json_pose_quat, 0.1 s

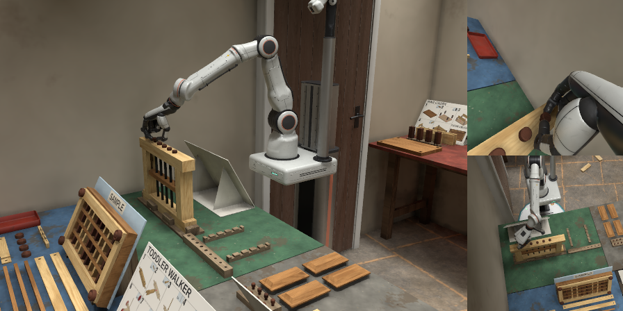R 620 -230 1087, 5 -7 -100, 50 -86 9, 5, tips 24 47 153, 25 84 156, 9 63 91, -14 59 81, -31 59 74. Base. Camera 1351 1583 1595, -52 -81 -29, -84 54 0
{"arm": {"position": [0.620, -0.230, 1.087], "rotation": [0.042, 0.964, 0.261, 0.012], "gripper": 0.005, "thumb": [0.024, 0.047, 0.153], "index": [0.025, 0.084, 0.156], "middle": [0.009, 0.063, 0.091], "ring": [-0.014, 0.059, 0.081], "little": [-0.031, 0.059, 0.074]}, "base": [0.000, 0.000, 0.000]}

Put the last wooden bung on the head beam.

{"arm": {"position": [0.619, -0.229, 1.078], "rotation": [0.040, 0.965, 0.260, 0.010], "gripper": 0.000, "thumb": [0.025, 0.057, 0.149], "index": [0.027, 0.074, 0.152], "middle": [0.009, 0.064, 0.090], "ring": [-0.014, 0.061, 0.080], "little": [-0.031, 0.059, 0.073]}}
